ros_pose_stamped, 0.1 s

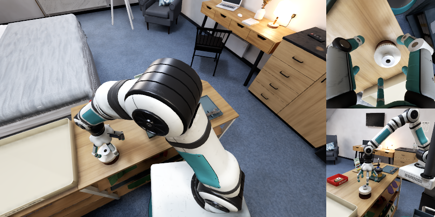R 313 432 136, 0 0 -100, -34 94 0, 124, tips 0 -70 147, 67 -22 147, 41 57 147, -41 56 147, -66 -22 147. Base. Head -5 54. Camera 14 183 821, 59 -6 -81, -9 -100 0
pose: {position: {x: 0.3127, y: 0.4324, z: 0.1363}, orientation: {x: -0.170, y: 0.985, z: -0.001, w: 0.001}}
gripper: {position: 0.1238}
thumb: {thumb_x: 0.0000, thumb_y: -0.0701, thumb_z: 0.1467}
index: {index_x: 0.0666, index_y: -0.0217, index_z: 0.1468}
middle: {middle_x: 0.0409, middle_y: 0.0567, middle_z: 0.1466}
ring: {ring_x: -0.0412, ring_y: 0.0563, ring_z: 0.1468}
little: {little_x: -0.0660, little_y: -0.0217, little_z: 0.1468}
base: {forward: 0.0000, left: 0.0000, turn_left: 0.000}
head: {pan: -0.093, tilt: 0.940}

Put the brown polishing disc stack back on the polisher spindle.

pose: {position: {x: 0.2978, y: 0.4589, z: 0.1170}, orientation: {x: -0.171, y: 0.985, z: -0.001, w: 0.001}}
gripper: {position: 0.1244}
thumb: {thumb_x: 0.0000, thumb_y: -0.0705, thumb_z: 0.1465}
index: {index_x: 0.0667, index_y: -0.0221, index_z: 0.1467}
middle: {middle_x: 0.0411, middle_y: 0.0571, middle_z: 0.1467}
ring: {ring_x: -0.0414, ring_y: 0.0570, ring_z: 0.1468}
little: {little_x: -0.0664, little_y: -0.0219, little_z: 0.1468}
head: {pan: -0.091, tilt: 0.940}
